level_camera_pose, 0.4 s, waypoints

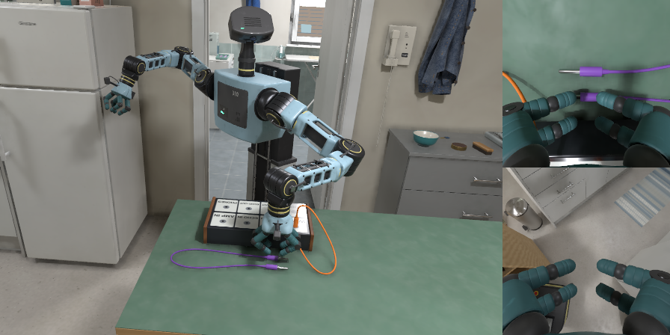R -550 464 1502, -38 84 -39, -72 0 70, 24, tips 19 -20 109, 19 20 109, -19 20 109, -19 -20 109. L 97 651 866, 0 100 0, -99 0 10, 22, tips 19 19 109, 19 -19 109, -19 -19 109, -19 19 109. Base. Camera 1534, 2 41 91, 100 -5 0
R363616625462584461428500570024t500500500i500500500m500500500r500500500 L524663467500600500401500510022t500500500i500500500m500500500r500500500 B500500500

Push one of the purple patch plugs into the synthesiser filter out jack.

L523670467500600499401500511022i500499500m500499500r500501500
